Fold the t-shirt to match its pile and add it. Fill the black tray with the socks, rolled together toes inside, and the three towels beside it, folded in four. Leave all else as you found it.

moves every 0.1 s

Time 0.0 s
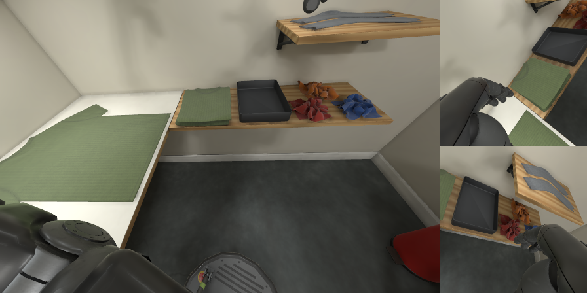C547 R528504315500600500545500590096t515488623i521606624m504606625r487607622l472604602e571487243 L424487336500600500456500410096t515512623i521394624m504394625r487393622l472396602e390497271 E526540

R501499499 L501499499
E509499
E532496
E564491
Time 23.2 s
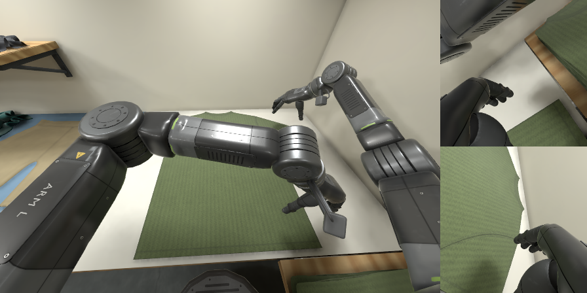C544 R575589391514597522415500553096t515488623i521606624m504606625r487607622l472604602e593562297 L555593287500600500400500495096t515512623i521394624m504394625r487393622l472396602e454544301 E497535

hold
hold
R500501499t500504501i500497501m500496500r500496500l500497502 L500501498t500497501i500503501m500504500r500504500l500503502
R500504499t500509501i500491501m500490500r500491500l500493504 L501503498t500491501i500509501m500509500r500510500l500507504
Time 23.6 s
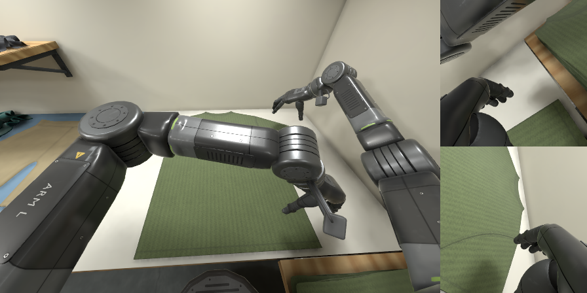C544 R575590391514597522415500553096t515490624i521604625m504604625r488604622l472603603e593562297 L555593287500600500400500494096t515511624i521396625m504396625r488396622l472397603e454544301 E497535

R501507499t500511501i500489501m500488500r500488500l500491505 L502506497t500488501i500511501m500512500r500512500l500509505
R501509500t500513500i500488500m500488500r500488500l501491504 L502507497t500488500i500512500m500512500r500512500l501509504
R502510500500499499500t500512500i500489500m500488500r500488500l501490504 L502508496t500489500i500511500m500512500r500512500l501510504
R501511500t500512500i500489500m500488500r500488500l500491502 L502509496t500488500i500511500m500512500r500512500l500509502
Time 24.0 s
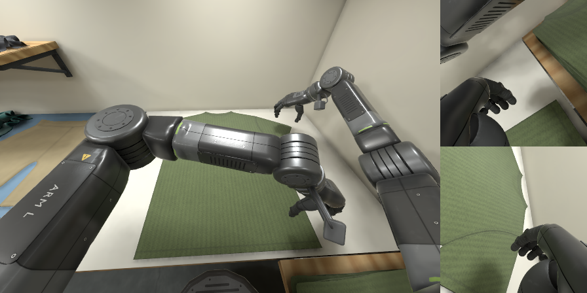C544 R576594392514597522415501552068t515506624i521588626m504588625r488589622l473591609e593563296 L557596286500600500400500494069t515495624i521412626m504411625r488411622l473409609e455545301 E497535

R501510500t500514500i500488500m500488500r500488500l500489501 L502509496t500486500i500511500m500512500r500512500l500511501
R501510500t500513500i500489500m500488500r500488500l500488500 L502509496t500488500i500511500m500512500r500512500l500512500
R501510499500500499500t500506500i500493500m500493500r500493500l500494500 L502508496t500489500i500511500m500511500r500510500l500510500
R501510499t500507499i500496499m500498499r500495500l500495500 L502508496t500494499i500504499m500502499r500505500l500505500
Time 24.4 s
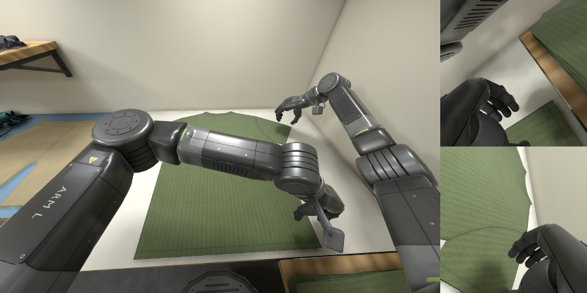C544 R577598392515597521414502552043t515518624i521576626m504576625r488576622l472579609e593565296 L558600285500600500400500494040t515481624i521425626m504426625r488425622l473423609e456548301 E497535

R502510499500499499500t500499500i500498500m500498500l500498500 L503508496t500501500i500502500m500501500l500501500
R502510500t500503500i500496500m500496500r500497500l500497500 L503509497t500499500i500502500m500502500r500501500l500501500
R501510500t501509499i500494500m500497500l500498500 L502509497t501490498i500507499m500505499
R501510500t500501500i500498500m500499500 L502509496t500499500i500502500m500501500e505510500
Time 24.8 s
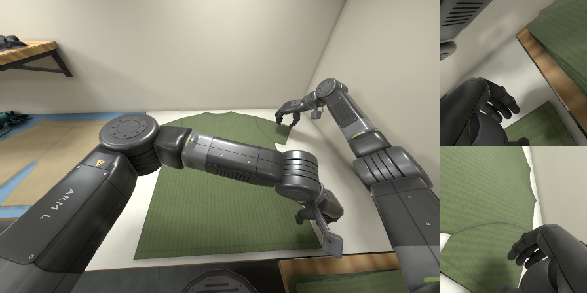C544 R578603392515597522414502551033t516524624i521571625m504573625r488573622l472575609e592567296 L559604284500600500400500494031t516476623i521430625m504428625r488427622l473425609e458550301 E497535

R502510500500499499500t500507499i500496500m500497500 L502508496501500500500t500493499i500504500m500502500e505514500
R502511500t499496500i500501500m500499500 L502508496t499504501i500497501m500499501e505516499
R501509499i500501500 L502507497i500498500
R501507499t500496501m500501500 L502506497500500500500
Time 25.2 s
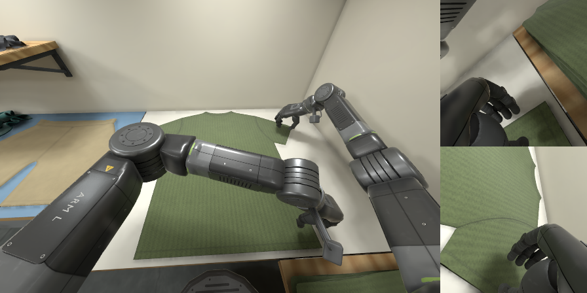C544 R579608393515596521414503550034t515522624i521571625m504572625r488573622l472575609e591568297 L560608283500600500400500495035t515478624i521428625m504428625r488427622l473425609e459555300 E497535

R500505499 L501505498
R500503499 L500503498
hold
R499499499
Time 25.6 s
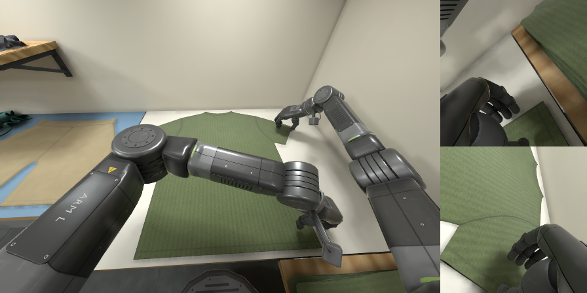C544 R579609393515596522414503550036t515521625i521572625m504572625r488573622l472575609e591569297 L561609283500600500400500494036t515478624i521428625m504428625r488427622l473425609e460556300 E497535

hold
hold
R499498498499500499500
hold
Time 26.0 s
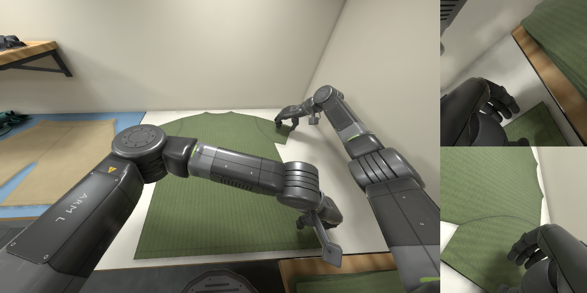C544 R579609393516597521414504550036t515521625i521572625m504572625r488573622l472575609e590569297 L561609283500600500400500495036t515478624i521428625m504428625r488427622l473425609e460556300 E497535

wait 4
R498498498
hold
hold
hold
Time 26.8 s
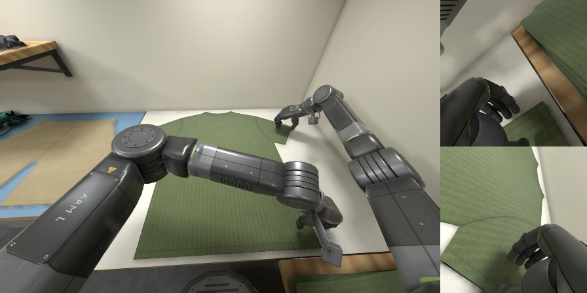C544 R579609393516597521414504550036t515521625i521572625m504572625r488573622l472575609e590568297 L561609283500600500400500494036t515478624i521428625m504428625r488427622l473425609e460556300 E497535

R500500499501500501500 L500501499
R500503500502499503500 L500504499
R501505500502499504500 L499506499500500499500
R501506500502500504500 L499507499
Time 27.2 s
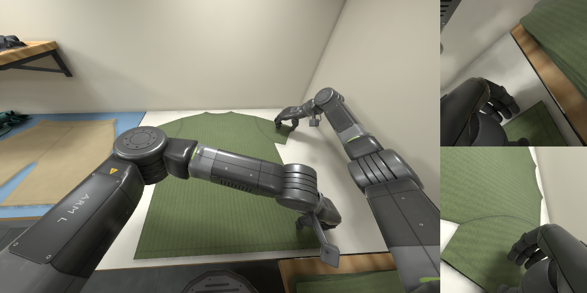C544 R579611393512597523413499549036t515521625i521572625m504572625r488573622l472575609e590569297 L561611283500600500400500494036t515478624i521428625m504428625r488427622l473425609e460557300 E497535

R502506500503500504500 L499507499500500499500
R502507500503500504500 L499507499500500499500
R501505500502500503500 L499506499
R499503500 L499505499
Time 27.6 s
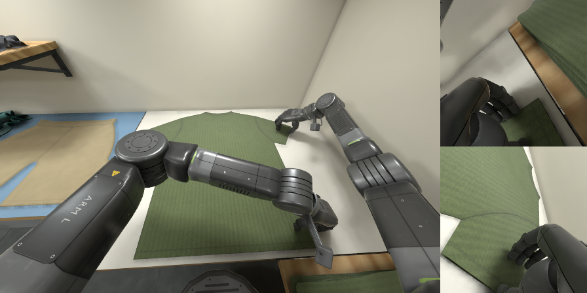C544 R580614394508596526413494549036t515521625i521572625m504572625r488573622l472575609e591572296 L561614283501600500400501495036t515478624i521428625m504428625r488427622l473425609e459559300 E497535

R499502500 L499503499
L499503499
R500502499
L499502500
Lt501501501
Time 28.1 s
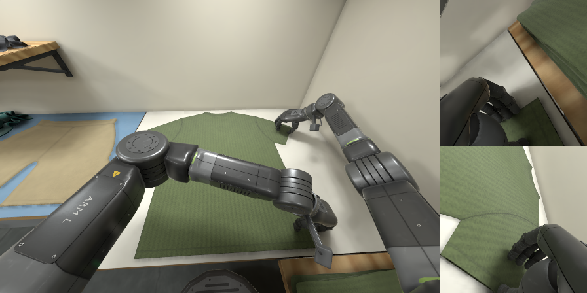C544 R580614395508596526413494550036t515521624i521572625m504572625r488573622l472575609e590571297 L561614283501600500400501495036t514478624i521428625m504428625r488427622l473425609e460560301 E497535

R500503499
R500502499 L499501500t502501501
hold
hold
Lt501501500
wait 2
R499502499t500505500i500495500m500495500r500495500l500495500 L498502499t500495500i500504500m500505500r500505500l500505500
R498502500 L497501499
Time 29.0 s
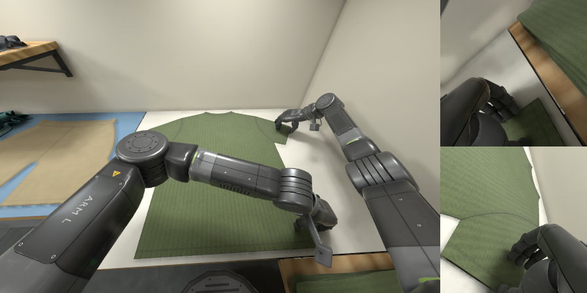C544 R580614395508596526413494550035t515522624i521571625m504571625r488572622l472574609e590571297 L561614283501600500400501494035t515478624i521428625m504428625r488428622l472426609e460560301 E497535

Rt500505500i500495500r500495500l500495500 L496501499i500504500m500505500r500505500l500505500
R497501500t501505500i500495500m500495500r500495500l500495500 L496502499t500495500i500504500m500505500r500505500l500505500
R497501500t502505500i500495500r500495500l500495500 L497502499t500495500i500504500m500505500r500505500l500505500
R496501500t502505500i500495500m500495500r500495500l500495500 L496501499t500495500i500504500m500505500r500505500l500505500
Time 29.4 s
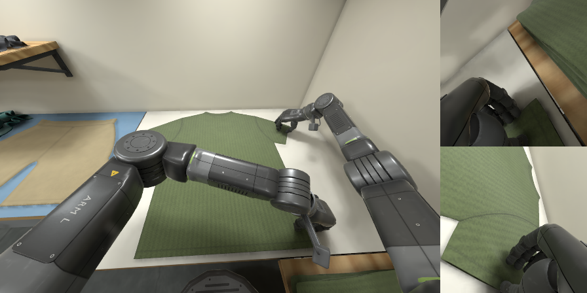C544 R579614395508596526413494550023t513527624i521564625m504565625r488565622l472567609e589571297 L560614283501600500400501494024t515474625i521434625m504435625r488435622l472433609e459560301 E497535

R497501500t502505500i500495500m500495500r500495500l500495500 Lt500494500i500504500m500505500r500505500l500505500
R496501500t502505500i500495500m500495500r500495500l500495500 L496502499t500494500i500504500m500505500r500505500l500505500
R496502501t501505500i500494500m500495500r500495500l500495500 Lt500494500i500505500m500505500r500505500l500506500
Rt501505500i500494500m500495500r500495500l500494500 L496502499t500494500i500505500m500506500r500505500l500506500
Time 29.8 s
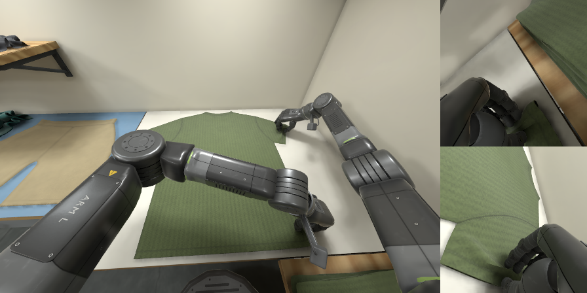C544 R578614396508596526413494549011t513532624i521558626m504558625r488558622l472560609e588571298 L559614283501600500400501494012t514468625i521439625m504442626r488442622l472440609e458560301 E497535

R497501500t501505500i500494500m500495500r500495500l500494500 L496501499t501493500i500505500m500506500r500505500l500506500
R497501500t502505500i500494500m500495500r500495500l501494500 L496501499t501493499i500505500m500506499r500505500l500506500
R497502500t502505500i500493499m500495500r500494500l501494500 L497502500t501493499i500505500m500506499r500505500l500506500
R497502500t501506500i500493498m500495500r500494500l500494500 L497502499t501492499i500505500m500506500r500505500l500506500
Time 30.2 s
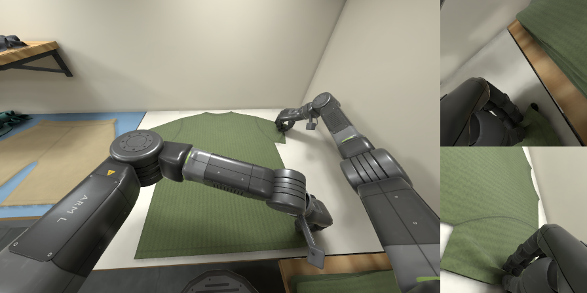C544 R577614396507596526413493549002t514536625i521552626m504554626r488553622l472554609e587570299 L558614283501600500400501494002t514463625i521444626m504448625r488447622l472447610e457560301 E497535

Rt501507499m500494499r500494500l500495500 L497501499t501496500i500506500m500505500r500506500
Rt501504499i500497499m500496499 L497502499t501499499i500507499m500505499
Rt503517494i499491496m500495497 Li500508498m500501499
Rt505530487i498483493m501492496 Lt502481494i499510496m501505497
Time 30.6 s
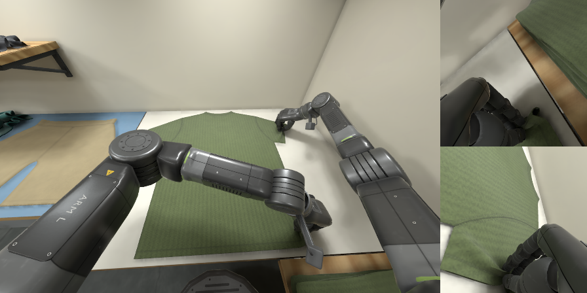C544 R577614397508596526413493550000t514537625i521551626m504550626r488547622l472549610e587570299 L557614283502600500400502494001t514465625i521449626m504450626r487452622l472451609e456560301 E497535

Rt506539480i497478490m501490494 Lt504467487i498515493m501509495
Lt506457479i498519490m501512494
hold
Lt506460479
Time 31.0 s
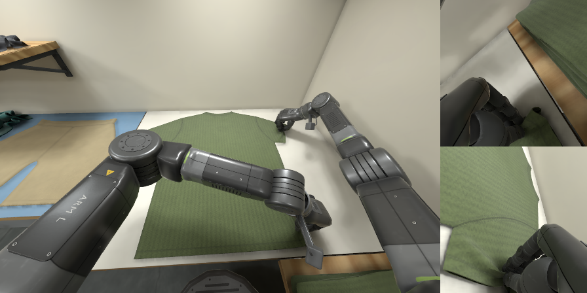C544 R577614397507596526413493549000t514538625i521550625m504550625r488547622l472549609e587570299 L557614283502600500400502494000t514461625i520447626m503449626r487452622l472451609e456560301 E497535

hold
hold
R499499499500500500500 L502499498i499523489
hold
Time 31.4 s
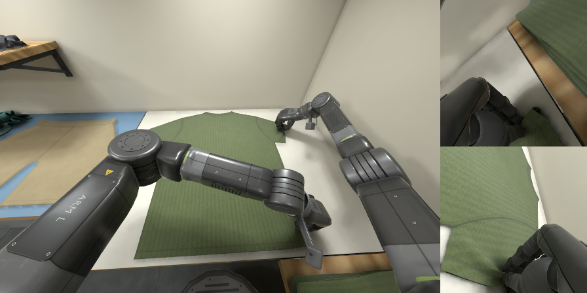C544 R577614397507596526413493549000t514539625i521549625m504550625r488547622l472549609e587570299 L557614283501600500400501494000t515461625i521447626m503449626r487452622l472451609e456560301 E497535

hold
Rm501490494 L499499499
hold
R499499498
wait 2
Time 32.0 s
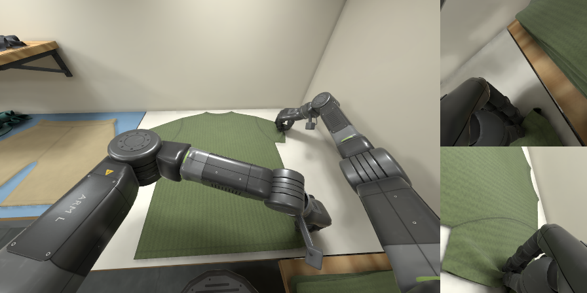C544 R577614397507596526413493549000t514539625i521549625m506550626r488547622l472549609e587570299 L557614282501600500400501495000t515461625i521447626m503449626r487452622l472451609e456559301 E497535

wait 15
R498496498500500499500 L499498499500500499500e498505500
R496492498 L498496499e497509500
R494487498501499498500 L497493499500500498500e495510500
R493483498501498498500 L497492499500500498500e495509500
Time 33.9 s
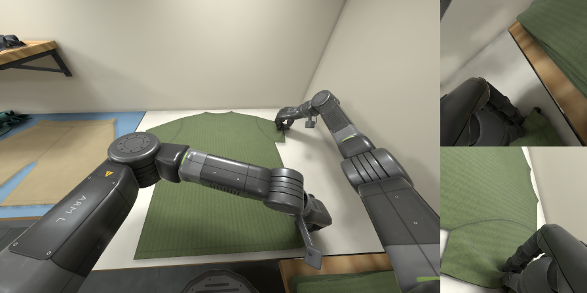C544 R576612396508596526413494549000t514539625i521549625m506550626r488547622l472549609e587570298 L557612282503600500400503495000t515460625i521447626m503449626r487452622l472451609e455562301 E497535

R493482498501498498500 L497491499500500497500e495505500
R493482498500499498500 L497491499e495502500
R493482498500499498500 L497491499501500497500
R492482498500499498500 L497491498
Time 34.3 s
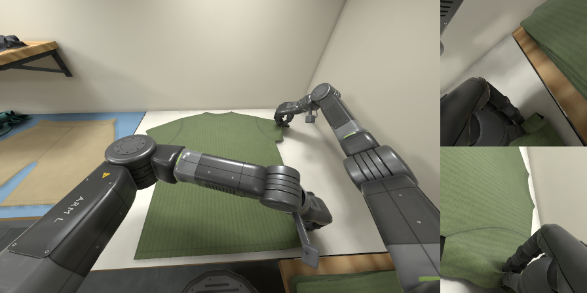C544 R573605396511596527412496547000t514539625i522550625m506550626r488547622l472549609e588568298 L556610282506600500400506495000t514460625i521447626m503449626r487453622l472451609e452563301 E497535

R492483498500499497500 L497491498500500498500
R493483498 L497491499500500498500
R493484498501499498500 L498492500500500497500
R494487498500499498500 L498493499
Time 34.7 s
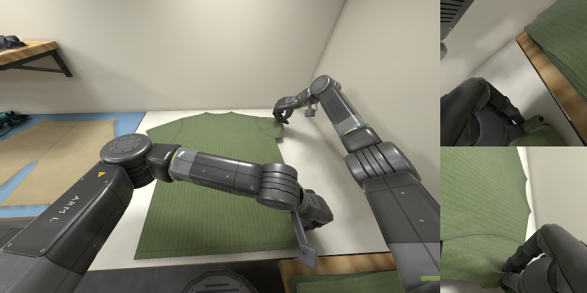C544 R571600396513595527411499546000t514539625i522550625m506550626r488547622l472549609e588565299 L555607282509600501401509495000t514460625i521448626m503449626r487453622l472451609e450563301 E497535

R496490498 L498495498
R497492498500499499500 L498496499500500499500
R498495498
hold
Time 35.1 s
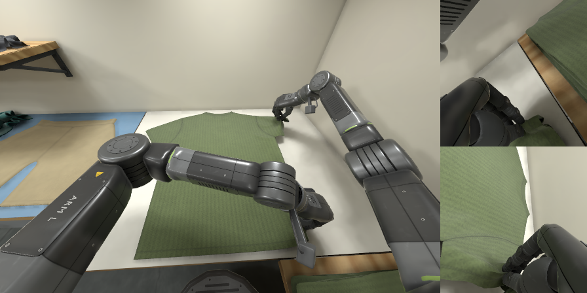C544 R570597396514595527411500545000t514539625i522550625m506550626r488547622l472549609e587564299 L555605282511599500401511495000t514460625i521448626m503449626r487453622l472451609e449563301 E497535

hold
R499498499
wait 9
R495493498500499499500 L497497498
R491487497500498498500 L496494498500500499500
R485480497501497498500 L493492499501500497500
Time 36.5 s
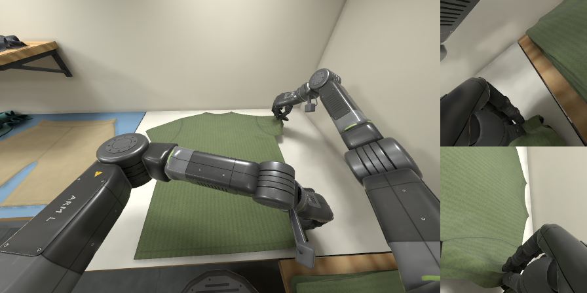C544 R568594396515595528410501544000t514539625i522550625m506550626r488547622l472549609e587563300 L554604282511599500401511495000t514459625i521448626m503449626r488453622l472451609e449562302 E497535

R481478496501497497500 L491491499501500497500
R478478497500496497500 L490492498500500497500
R477479497500496496500 L490492498500500497500
R477482497500496496500 L489493498500500497500
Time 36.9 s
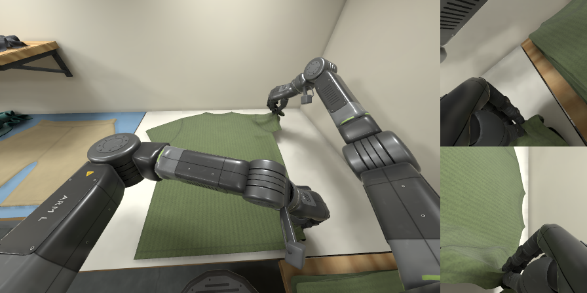C544 R561587395518594529408505539000t514539625i522550625m506550626r488547622l472549609e584559301 L551602282515599501401515495000t514459625i521448626m503449626r488453622l472451609e444563302 E497535

R475484496501496496500 L489494498500500497500
R474487496500496496500 L488495498500500496500
R473487496500496496500 L487496498500500496500
R471488497500496495500 L486496498501500496500
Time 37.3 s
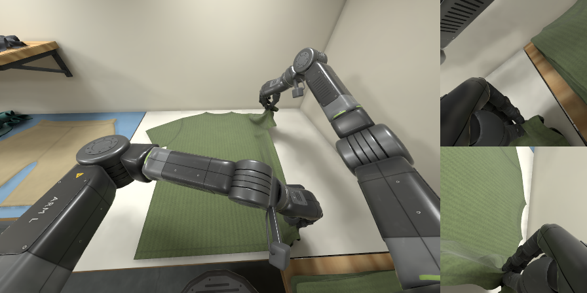C544 R551581395521593530407510534000t514539625i522550625m506551625r488547622l472549609e579557303 L547600282520598501402520495000t514459625i521448626m503449626r488453622l472451609e438564302 E497535

R471489496501496495500 L486496498501500496500
R471491496501496495500 L486497498500500496500
R470493496501496495500 L486497498500500497500
R470495496500496495500 L487498498500500497500e482502497
